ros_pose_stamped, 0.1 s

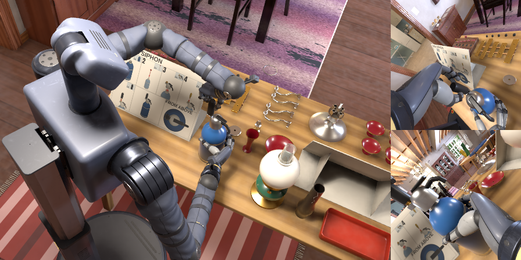R 520 -55 143, 36 92 -13, 93 -36 1, 94, tips 16 -11 123, 22 98 125, 4 98 125, -12 97 122, -27 94 107. L 519 -13 313, 0 0 -100, -17 -98 0, 31, tips 15 -24 124, 24 -70 125, 6 -70 125, -10 -41 66, -21 -39 60. Base. Camera -195 -606 1392, 43 40 -81, 75 -65 8
right_pose: {position: {x: 0.5196, y: -0.0553, z: 0.1432}, orientation: {x: -0.618, y: -0.425, z: -0.548, w: 0.371}}
right_gripper: {position: 0.0941}
right_thumb: {thumb_x: 0.0157, thumb_y: -0.0110, thumb_z: 0.1234}
right_index: {index_x: 0.0216, index_y: 0.0981, index_z: 0.1251}
right_middle: {middle_x: 0.0042, middle_y: 0.0981, middle_z: 0.1253}
right_ring: {ring_x: -0.0120, ring_y: 0.0971, ring_z: 0.1219}
right_little: {little_x: -0.0271, little_y: 0.0938, little_z: 0.1072}
left_pose: {position: {x: 0.5186, y: -0.0134, z: 0.3130}, orientation: {x: -0.996, y: 0.087, z: 0.001, w: 0.000}}
left_gripper: {position: 0.0312}
left_thumb: {thumb_x: 0.0148, thumb_y: -0.0235, thumb_z: 0.1241}
left_index: {index_x: 0.0243, index_y: -0.0698, index_z: 0.1255}
left_middle: {middle_x: 0.0060, middle_y: -0.0696, middle_z: 0.1253}
left_ring: {ring_x: -0.0096, ring_y: -0.0408, ring_z: 0.0663}
left_little: {little_x: -0.0210, little_y: -0.0393, little_z: 0.0598}
base: {forward: 0.0000, left: 0.0000, turn_left: 0.000}

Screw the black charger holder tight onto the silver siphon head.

right_pose: {position: {x: 0.5185, y: -0.0553, z: 0.1369}, orientation: {x: -0.622, y: -0.425, z: -0.542, w: 0.372}}
right_gripper: {position: 0.0793}
right_thumb: {thumb_x: 0.0117, thumb_y: 0.0190, thumb_z: 0.1274}
right_index: {index_x: 0.0202, index_y: 0.0786, index_z: 0.1271}
right_middle: {middle_x: 0.0034, middle_y: 0.0877, middle_z: 0.1257}
right_ring: {ring_x: -0.0120, ring_y: 0.0928, ring_z: 0.1225}
right_little: {little_x: -0.0274, little_y: 0.0935, little_z: 0.1073}
left_pose: {position: {x: 0.5189, y: -0.0127, z: 0.3123}, orientation: {x: -0.996, y: 0.089, z: 0.002, w: 0.000}}
left_gripper: {position: 0.0313}
left_thumb: {thumb_x: 0.0144, thumb_y: -0.0238, thumb_z: 0.1242}
left_middle: {middle_x: 0.0060, middle_y: -0.0696, middle_z: 0.1254}
left_ring: {ring_x: -0.0097, ring_y: -0.0408, ring_z: 0.0658}
left_little: {little_x: -0.0212, little_y: -0.0394, little_z: 0.0596}
